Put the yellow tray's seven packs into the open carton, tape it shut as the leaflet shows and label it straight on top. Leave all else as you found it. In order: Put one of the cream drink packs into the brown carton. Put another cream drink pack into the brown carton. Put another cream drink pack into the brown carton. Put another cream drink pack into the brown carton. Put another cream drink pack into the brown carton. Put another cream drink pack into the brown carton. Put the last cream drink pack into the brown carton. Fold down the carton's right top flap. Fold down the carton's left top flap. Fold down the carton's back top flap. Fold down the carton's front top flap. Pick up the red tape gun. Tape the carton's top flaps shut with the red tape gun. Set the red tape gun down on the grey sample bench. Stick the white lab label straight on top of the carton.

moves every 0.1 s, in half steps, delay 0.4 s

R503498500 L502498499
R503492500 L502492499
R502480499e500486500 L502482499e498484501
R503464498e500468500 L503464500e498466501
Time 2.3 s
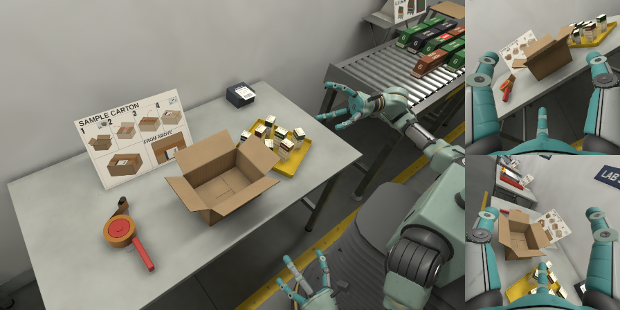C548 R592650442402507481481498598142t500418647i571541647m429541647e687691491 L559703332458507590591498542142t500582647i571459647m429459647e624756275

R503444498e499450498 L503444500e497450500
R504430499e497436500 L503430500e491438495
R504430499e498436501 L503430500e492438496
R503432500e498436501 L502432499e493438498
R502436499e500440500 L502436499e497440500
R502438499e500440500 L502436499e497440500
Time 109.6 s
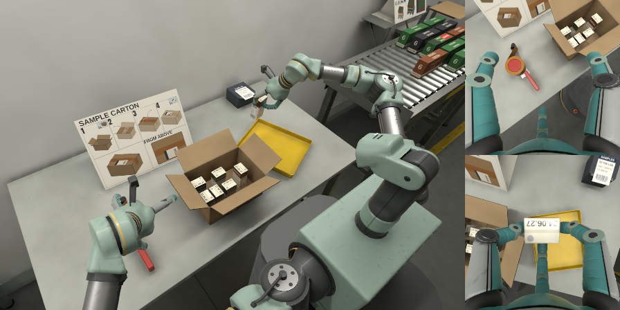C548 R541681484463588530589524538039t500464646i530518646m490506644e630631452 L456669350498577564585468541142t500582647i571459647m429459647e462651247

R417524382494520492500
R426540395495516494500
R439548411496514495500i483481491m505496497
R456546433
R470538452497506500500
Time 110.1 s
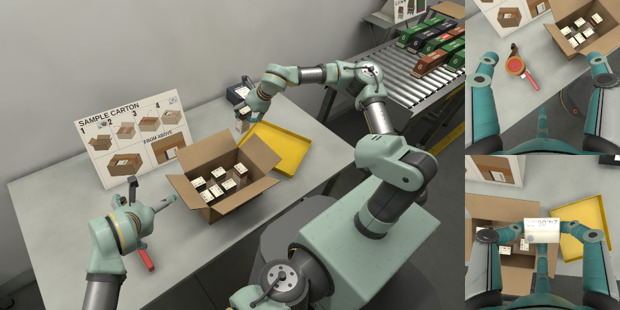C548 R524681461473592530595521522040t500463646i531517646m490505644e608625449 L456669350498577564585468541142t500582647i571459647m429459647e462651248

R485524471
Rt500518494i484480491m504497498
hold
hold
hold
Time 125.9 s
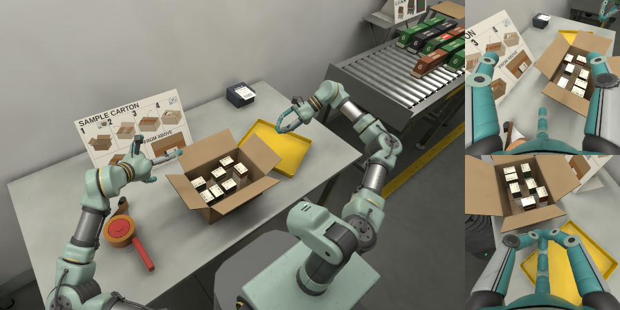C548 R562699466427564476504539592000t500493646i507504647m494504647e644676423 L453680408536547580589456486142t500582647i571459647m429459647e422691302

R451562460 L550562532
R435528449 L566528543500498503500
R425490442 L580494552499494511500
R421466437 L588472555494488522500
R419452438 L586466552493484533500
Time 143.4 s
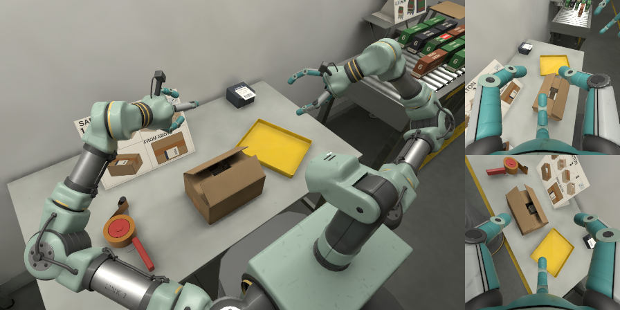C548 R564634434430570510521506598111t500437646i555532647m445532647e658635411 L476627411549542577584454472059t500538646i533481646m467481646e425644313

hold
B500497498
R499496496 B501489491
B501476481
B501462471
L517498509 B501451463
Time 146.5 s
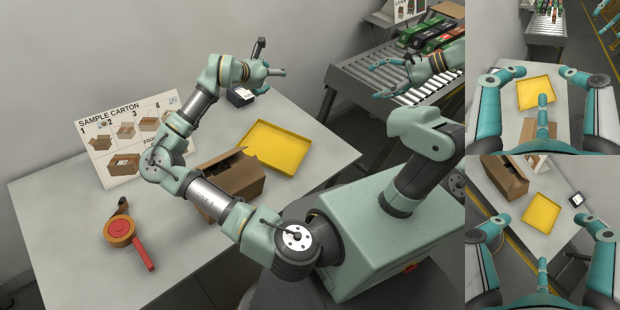C548 R630633453434570527543507590111t500437646i555532647m445532647e718634409 L541627451567541562573451453059t500538646i533481646m467481646e467645369

L521498471471508439500e506570495
L517496469467508432500e508580491
L510492467462510425500e511588489
L500488464458510419500e515596483
L489486463453512413500e518604478
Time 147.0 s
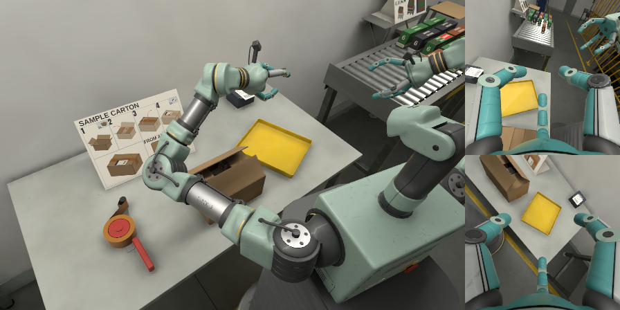C548 R630633453434570527543506590111t500437646i555532647m445532647e718633409 L546627448579528555555427459059t500538646i533481646m467481646e468655369

L475484464449514405500e522612470
L457484465446514400500
L440486465442516396500
L421492467440518393500
L403502469439520388500
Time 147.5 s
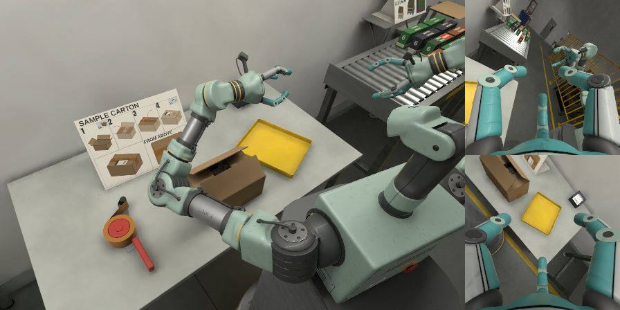C548 R630633453434570527543507590111t500437646i555532647m445532647e718634409 L547625442589499546509402480060t500538646i533481646m467481646e470673365

L385512473438520384500
L368526473438522381500
L354542471439522378500
L341560468440524377500
L334580462443524374500
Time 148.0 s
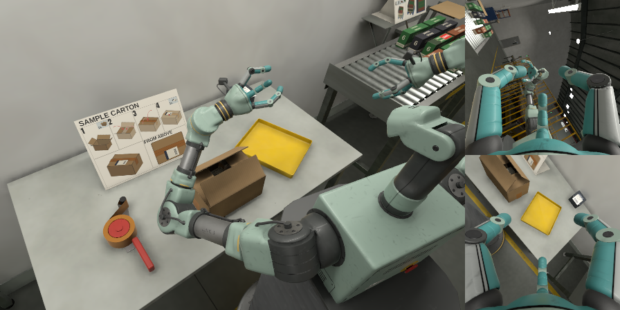C548 R630633453434570527543507590111t500437646i555532647m445532647e718634409 L534622436578457546444420520060t500538646i533481646m467481646e476695355

L329598455448524374500
L330616447451522371500
L334632436456520372500
L341644426460516374500
L351654415466514375500
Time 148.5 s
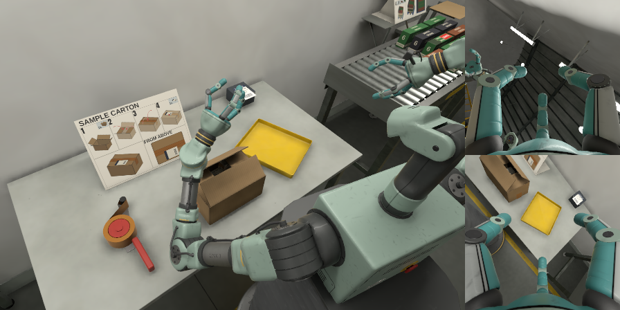C548 R630633453434570527543507590111t500437646i555532647m445532647e718634409 L505631431539431562414497550060t500538646i533481646m467481646e486714335

L364660406471510378500
L378662395474506381500
L393660385479502385500
L410656377481500391500
L424648372486496397500
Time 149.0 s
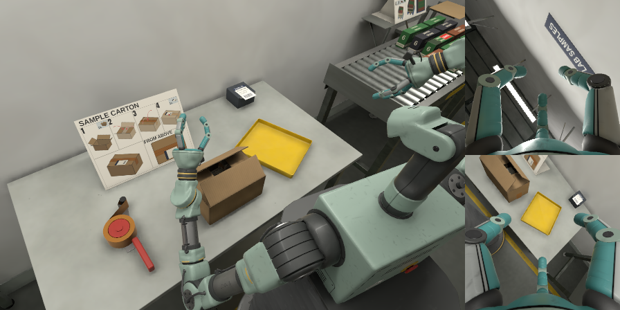C548 R630633453434570527543507590111t500437646i555532647m445532647e718633409 L473658420491440579451572549060t500538646i533481646m467481646e498724309

L438638371488492403500
L450626370490490409500
L464612371492488415500
L472600375494486424500
L482588382496486430500
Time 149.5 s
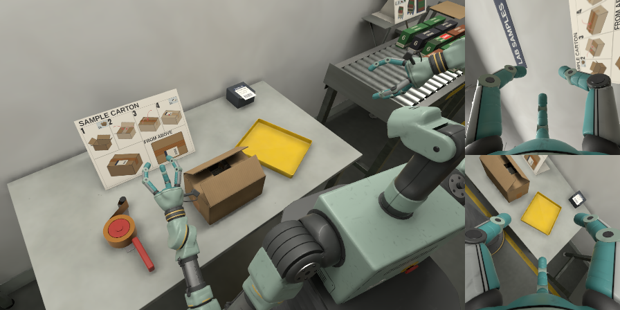C548 R630633453434570527543506590111t500437646i555532647m445532647e717633409 L453689398458471586515591538060t500538646i533481646m467481646e509724285

L488576390497486437500
L493562399497486444500
L496552410498486451500
L499542420497488460500
L501534433499490466500
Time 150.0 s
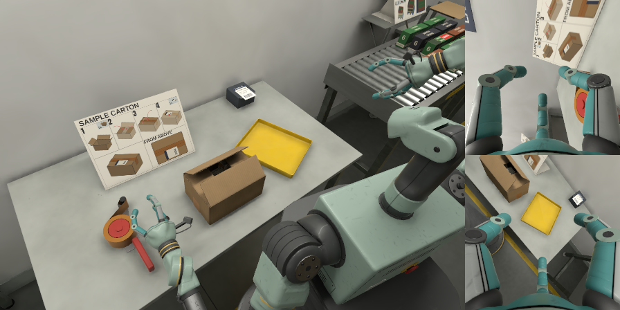C548 R630633453434570527543506590111t500437646i555532647m445532647e717633409 L446711375444502583557573537060t500538646i533481646m467481646e519718267

L503526445498492471500
L503518458498494478500
L501510472499494486500
L499506483
hold
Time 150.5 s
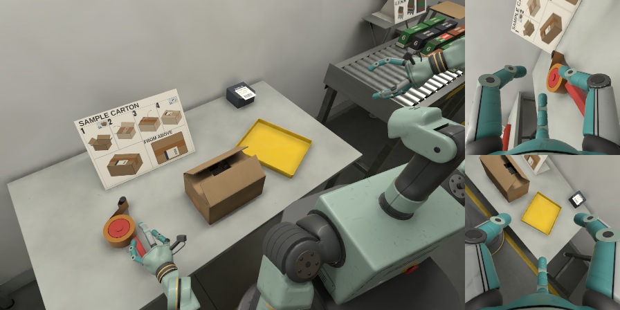C548 R630633453434570527543506590111t500437646i555532647m445532647e717633409 L445721358441522578574553541060t500538646i533481646m467481646e523712257

hold
hold
L500498497
hold
hold
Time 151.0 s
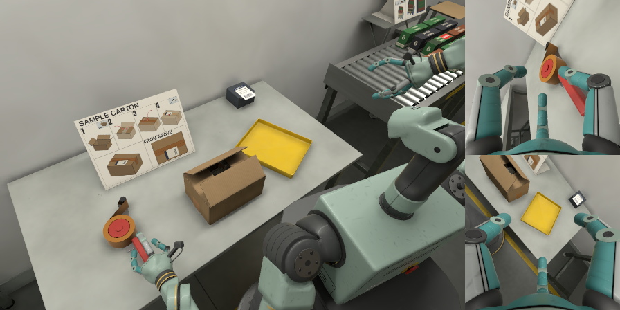C548 R630633453434570527543506590111t500437646i555532647m445532647e717633409 L445723354441526576576548543060t500538646i533481646m467481646e525710255

hold
hold
L502498499
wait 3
L491512505
L482526509500502500500
L469548516
L465564520
L468580514
L477586510
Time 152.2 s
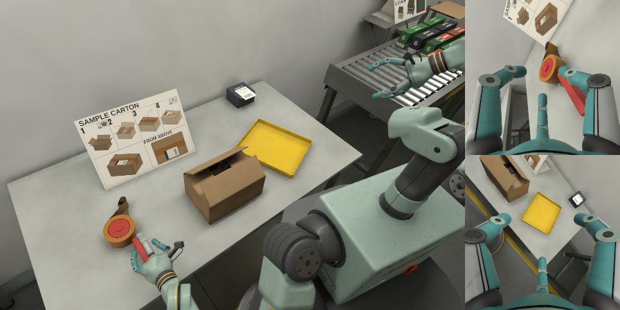C548 R630633453434570527543506590111t500437646i555532647m445532647e717633409 L445724355441526576576548543060t500538646i533481646m467481646e524711256

L488582507
L491570507
L490554510
L488540514
L485524517
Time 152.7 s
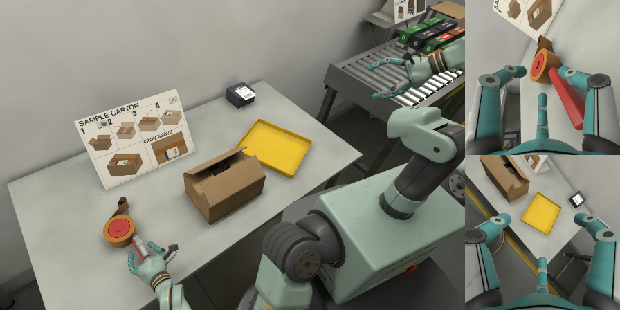C548 R630633453434570527543506590111t500437646i555532647m445532647e717633409 L439739358442526577577548542060t500538646i533481646m467481646e519713260

L486512518
L489504511
hold
hold
Lt500496500i497502500m503502500
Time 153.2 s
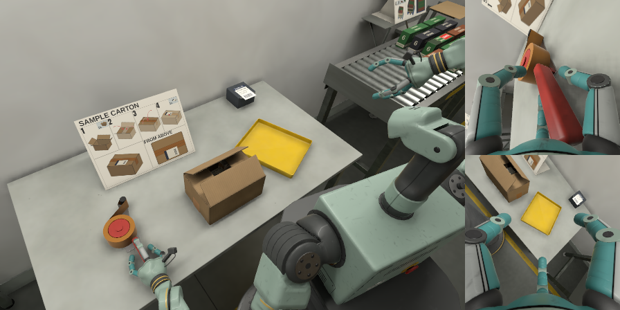C548 R630633453434570527543506590111t500437646i555532647m445532647e717633409 L437747361442526577577548542060t500538646i533481646m467481646e516715264

Li496502500m504502500
Lt500496500i496502500
Lt500496500i496502500m504502500
Lt500496500i496502500m504502500
Lt500496500i496502500
Lt500496500i496502500m504502500
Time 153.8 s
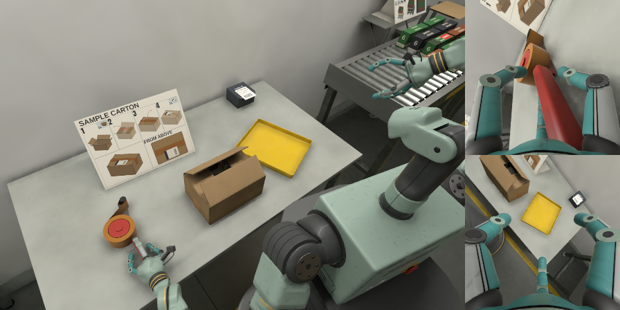C548 R630633453434570527543506590111t500437646i555532647m445532647e717633409 L436747362442526577577548542053t500535646i530482646m470483646e515715265

Lt500496500i496502500
Lt500496500i496502500m503502500
Lt500496500i496503500m503502500
Lt500496500i496503500m503502500
Lt500496500i496503500m503502500
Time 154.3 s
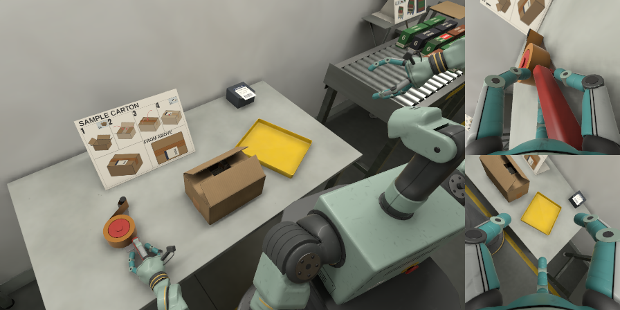C548 R630633453434570527543506590111t500437646i555532647m445532647e717633409 L436747362441526577577548542042t500529646i525485646m475485646e515715265

Lt500496500i496502500m503502500
Lt500496500i496502500m503502500
Lt500501500i496502500m504502500
Li496502500
Li500501500m504502500
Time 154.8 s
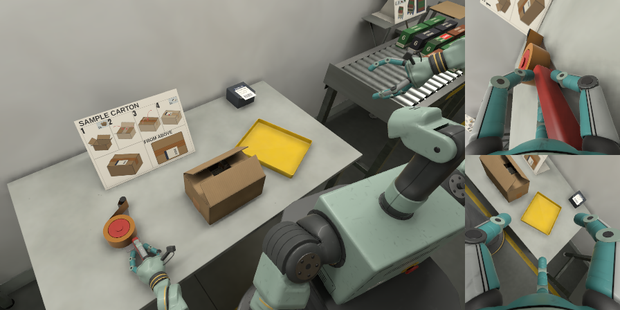C548 R630633453434570527543506590111t500437646i555532647m445532647e717633409 L436747362442526577577548542030t500523646i519489646m479488646e515715265

Lm504502500
Li501500500m501501500
L500498500t500491497i488507494m510506495
Lt500483492i477513486m520512487
Lt500477488i470517479m527516480
Lt500482491i475514484m523514484
Lt500481491i475514483m524515483
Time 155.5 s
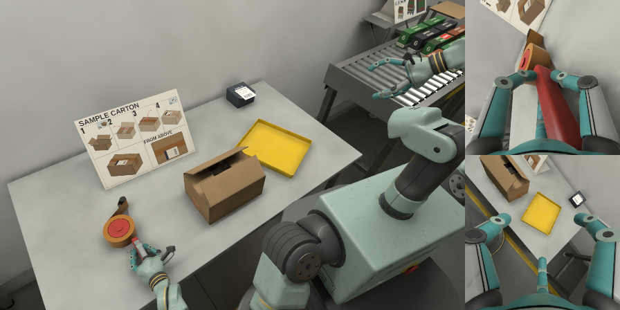C548 R630633453434570527543506590111t500437646i555532647m445532647e717633409 L436747362442526577577548542024t500523646i517491647m484491646e515715265

Lt500480490i474515482m524516482
hold
Lm524517482
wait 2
L502484496
L502464496
L502444496
L499430496t500486493i485508490m518514487
L502422496t500484492m520515486
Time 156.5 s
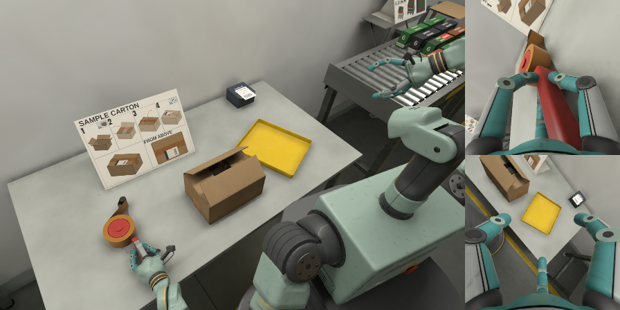C548 R630633453434570527543506590111t500437646i555532647m445532647e717633409 L436746362442526577577548542018t500520645i513493645m486491645e515715265

L504410492t500481491i487509490m524515483
L509386488t500479489i487510490m528516480
L512364483m529515479
L514350482t499479489m529516479
L514348482t499479489i489509491
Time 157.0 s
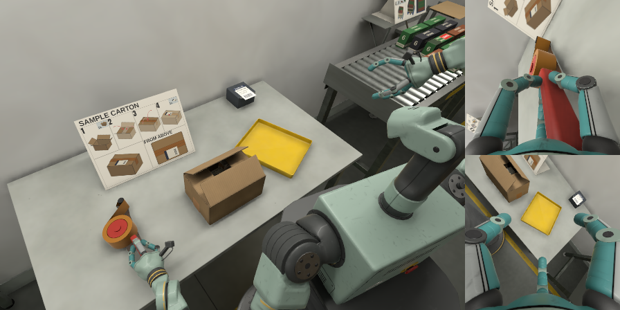C548 R630633453434570527543506590111t500437646i555532647m445532647e717633409 L436735361442527577577548542015t500520645i506495643m483493646e516714263

L513372485
L511400489
L508438494
L505466496t499479489i490509492
Lt499479488m528517478
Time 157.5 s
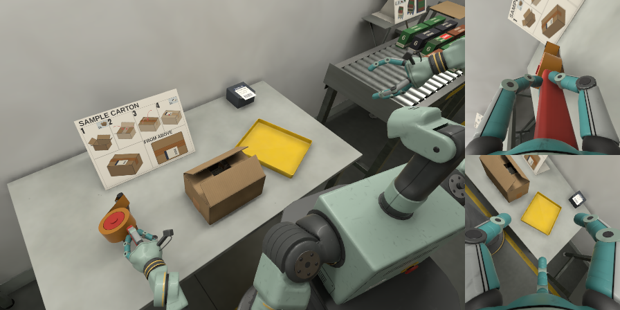C548 R630633453434570527543506590111t500437646i555532647m445532647e717633409 L438710358442527577577548542014t500520645i505496642m483493646e513709258

Lt499479488
L500494497502500503500t498478488m529517478
Lt498478488i491509493
Lt498478488i492509493
Lt498478488i492509494 B500501499
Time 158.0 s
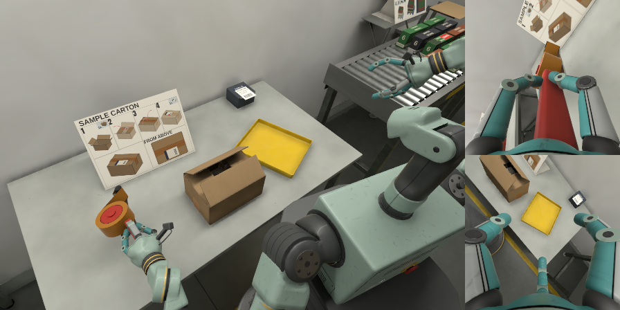C548 R630633453434570527543506590111t500437646i555532647m445532647e717633409 L439702358442527577577548542014t500520645i505496643m483493646e511707257

Lt498478488m529517477 B501509489
Lt498478488i493508494 B503523471
Lt498478488 B506538453
L488504494t498478488i494508495m529518477 B507546444
Lt498478488 B507546445
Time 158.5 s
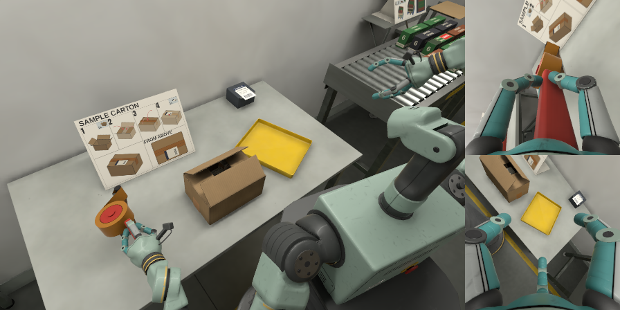C548 R631633453434570527544507590111t500437646i555532647m445532647e717633408 L439702359442527577577548541014t500520645i506496643m484493646e510707257

Lt498478488 B505538456
Lt498478488i494508495 B503522474
Lt498478488
Lt498478488i495508496
Lt498478488
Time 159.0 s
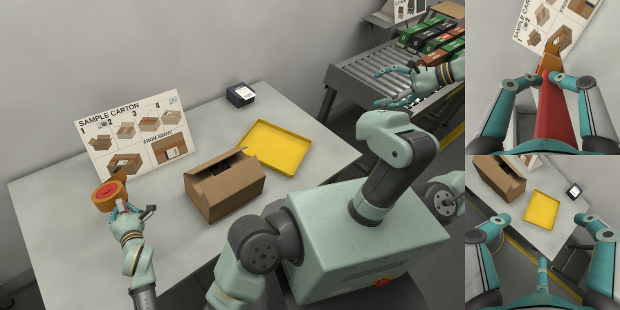C548 R628632440441571538559506581111t500437646i555532647m445532647e709633381 L424703380457527586584547527014t500520645i506496643m484493645e478707269

Lt498478488m529519476
Lt498479488m530519475
Lt498478488i495507496m529519476
Lt498479488
L504494499502500503500t498478488
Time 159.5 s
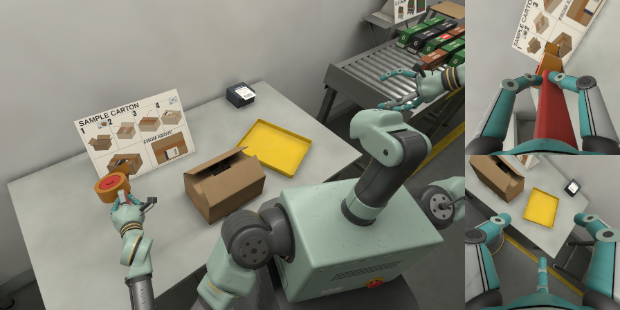C548 R633634439440570539560507579111t500437646i555532647m445532647e708633378 L427701383458526587583549526014t500520645i506496643m484493645e476707270

Lt498478488i496507496
Lt498478488
Lt498478488
Lt498478488i496506497
Lt498478488
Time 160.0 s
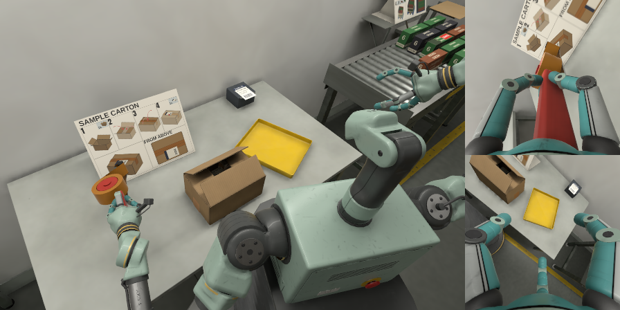C548 R631633439441571539560506580111t500437646i555532647m445532647e708633379 L425702383458526587584548526014t500520645i506496643m484493645e476707270

Rt500499500i501500500m499501500 Lt498478488i497506497m529520476
R489494496495500504500t500490500i508505500m492505500 L502488506505502504500t498478488
R471490495489502511500i510506500m490506500 L502474519510504510500t498478488m528520476
R445484494479502522500t500491500 L501456540518506517500t498478488
R422480494470502530500t500495500 L499436561525510526500t498479488
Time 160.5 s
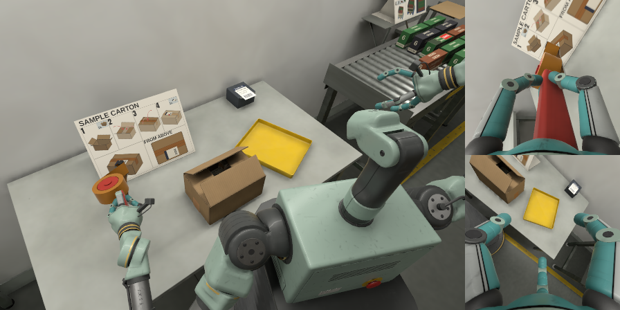C548 R631633439441571539560506580111t500437646i555532647m445532647e708633379 L425702383458526587583549526014t500520645i507496643m484493645e476707270

R408476493464502535500 L500422578530512532500t498479488i497505498
R403474492460504536500 L502412584534514537500t498479488
R403474492458504537500 L506408586537516537500t498478488m529520475
R406472489457504536500 L511406583535516539500t498478488
R409472490457504536500 L517404578535518539500t498478488m528520476
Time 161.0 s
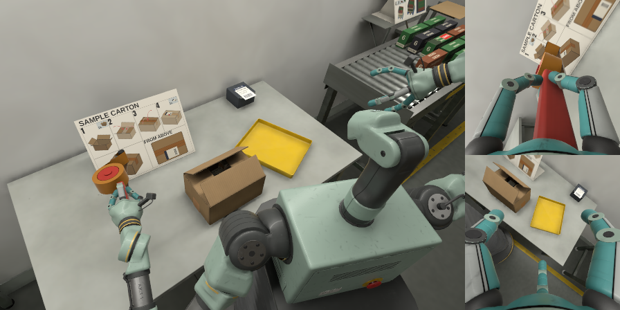C548 R621631438432567531559525577134t500425647i565538647m435537647e705631384 L425694391460513591579554527014t500520645i507496643m484493645e473710277

R412472487456504534500e468492547 L521404572533518540500t498478488
R415474488454504533500e470492543 L524406567535518541500t498478488
R419474490453506531500 L531406562533518543500t498478488
R423474489455506530500 L534408557530518542500t498478488
R426472489454506528500 L540412552529518544500t498478488i497504498
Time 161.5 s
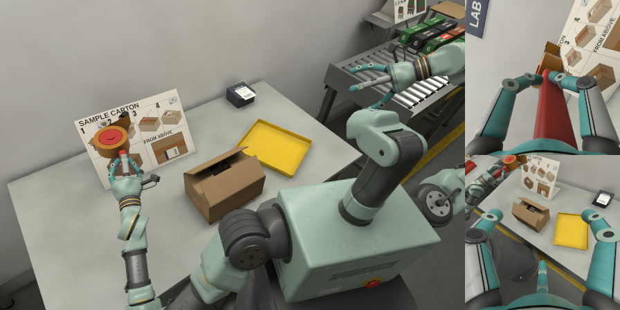C548 R602626437419556515552558563134t500424647i565538647m435537647e699629394 L427677408470485594568566532014t500520645i507497644m484493645e465712290

R430472488452504527500 L544416547529518544500t498478488
R433472489451504525500 L547418542529518544500t498478488
R437474491451504525500 L549422538526520543500t498478488m528520475
R438476492450504524500 L551426534524520544500t498478488
R439476494449504522500 L553432530523520546500t498478488
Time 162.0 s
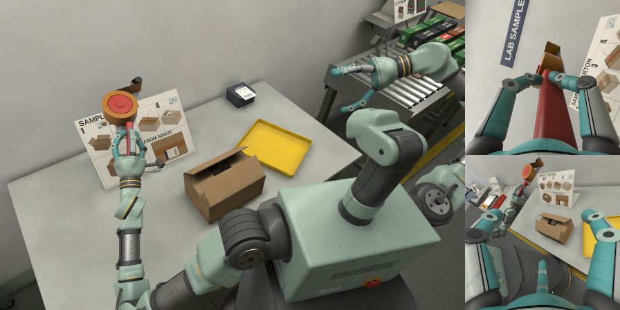C548 R586621435409542503540583540134t500424647i565538647m435537647e694628401 L434660419489461592553576538014t500520645i507497644m484493645e454706300

R442476494449504522500 L554436524523520546500t498478488m527520476
R444478496448504520500 L554442521521520547500t498478488
R446478496448504520500e468502530 L556446517520520545500t498478488
R449478499448504518500e468504530 L554452514518520547500t498478488m527521476
R452480500448504518500e465502530 L554458511516520546500t498478488m528521475
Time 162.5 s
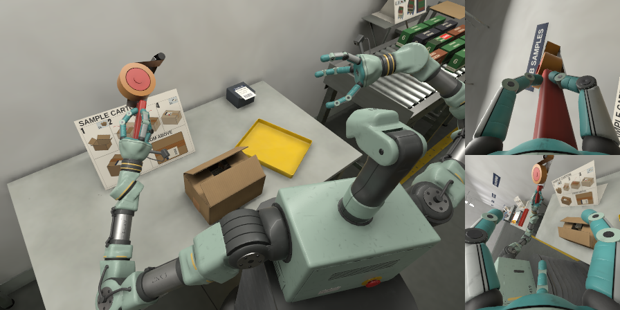C548 R574616434404528494527596509134t500424647i565538647m435537647e688629409 L444647426513448585536582545014t500520645i507497644m484493645e443695309

R453480501447504516500 L552464508514520547500t498478488
R453482501447502516500 L549470505512520549500t498478488
R454484503445502514500 L545478503512518549500t498478488i497503498
R455484504447502513500 L543482500510518548500t498478488
R458486505446504512500 L540486497508518549500t498478488
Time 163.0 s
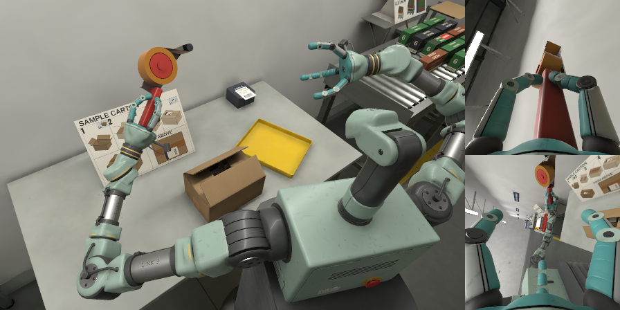C548 R563612434401513489516595474134t500424647i565538647m435537647e682630414 L455638430540448575517585550014t500521645i507497644m484494645e435682316

R458488505446504512500 L535490493505518549500t498478488m528522475
R459490506446504512500 L528496491504518550500t498478488
R459492506446502512500 L520502487501518550500t498478488m527522475
R459494509446502512500 L508508484498516550500t498478488
R460496511446502512500 L497514480494514548500t498478488
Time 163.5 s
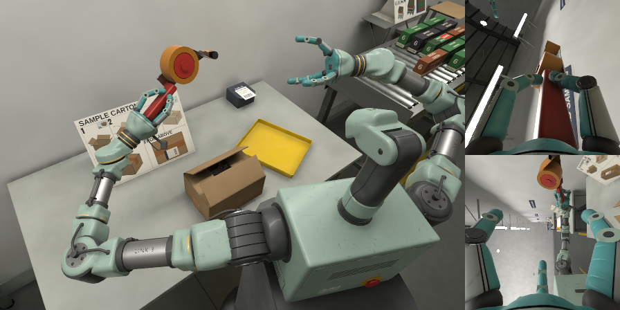C548 R554609435401501489507581442134t500424647i565538647m435537647e676631419 L463636430564461566496584554014t500521645i507497644m484493645e430669321

R461498512445502510500 L485518474491512547500t498478488
R461498512446502509500 L476520468487512548500t498478489
R464500513445502507500 L466520463484510548500t498479489
R463502514445502507500 L461522459481510547500t498479489
R464504515445502507500 L452522454479506544500t498479489
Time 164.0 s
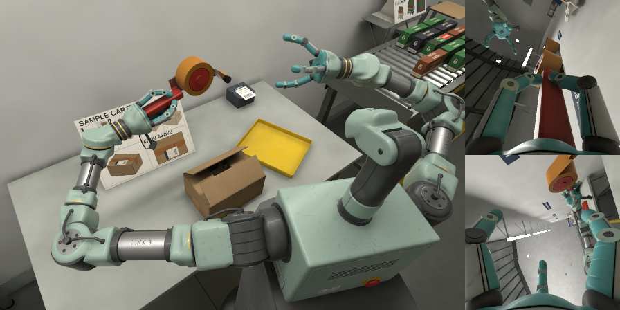C548 R546608438401490492501556417134t500424647i565538647m435537647e670633423 L465639427580486559474581553014t500520645i508497644m485493645e427660323

R464508515445502507500 L441522447476504544500t498479489i495502498
R465510514445504507500 L430518435472500539500t498479489m524524476
R464512513445504507500 L417514422467496536500t498479489i494502497
R464514513444504506500 L408510407462492529500t498479489m523524477
R463516511445502504500 L402506393458486525500t498479489i494502497
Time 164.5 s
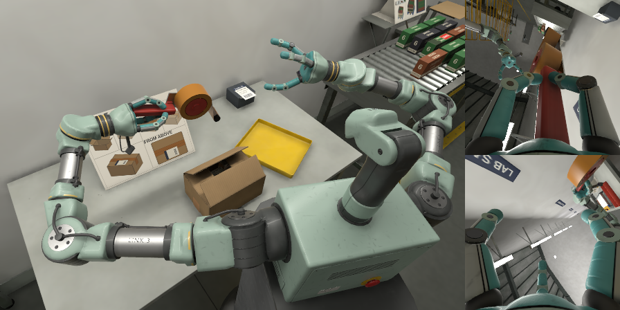C548 R538609441401483498498522403134t500424647i565538647m435537647e663635427 L457645420582520554453576545014t500520644i509497644m487491645e426652322

R466518511445502504500 L403502388459484519500t498479489
R466522511445502504500 L407498390461482515500t498479489
R467526513445504504500 L423496403467484510500t498479489
R464528513445504504500 L440496423473486508500t498479489i494501497
R465530514445504504500 L462494448t498479489
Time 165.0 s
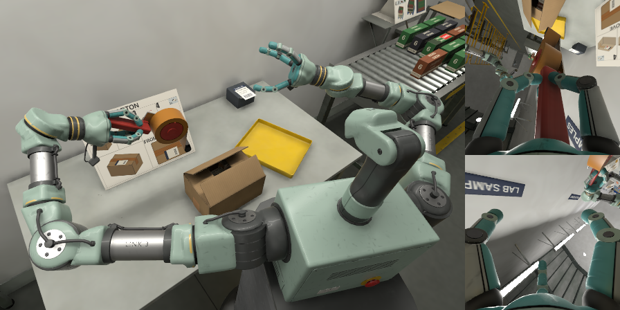C548 R531612444402481506496486401134t500424647i565538647m435537647e657637430 L439649403572549549435572523014t500520644i509496644m486491645e426644314

R466530511444502503500 L481494469491496502500t498479489
R467532513444504503500 Lt498479489
R467534510444504503500 Lt498480489
R466536509446504502500 Lt498480489
R466538506446504502500 L503496498500500497500t498480490
